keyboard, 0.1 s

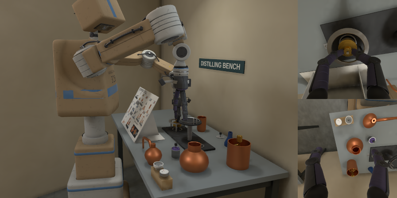R 122 240 885, 0 100 0, -14 0 99, 126, tips 0 -74 146, 0 74 147. L 183 440 1446, 0 100 0, 14 0 -99, 16, tips 0 18 146, 0 -15 146. Base. Camera 525, 0 21 98, 100 1 0

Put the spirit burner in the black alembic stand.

L> f3 s1 q1 x15
